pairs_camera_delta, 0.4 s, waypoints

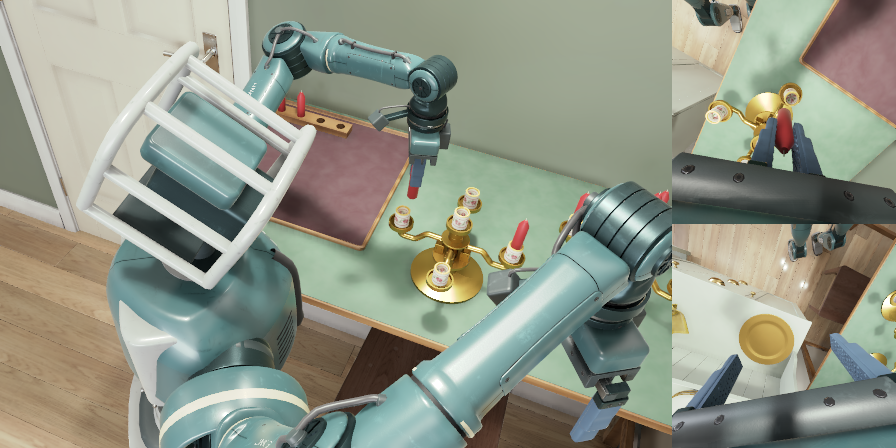R 222 151 661, -4 70 71, -20 -70 68, 110. L 147 -89 1209, -4 69 72, 7 -72 69, 19. Base. Camera 1040, 4 -70 -71

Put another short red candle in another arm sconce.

R: position x=+0 y=+0 z=+0 | L: position x=+48 y=+88 z=-89 rotation rx=-0.3 ry=+0.2 rz=-0.1 grip=-5
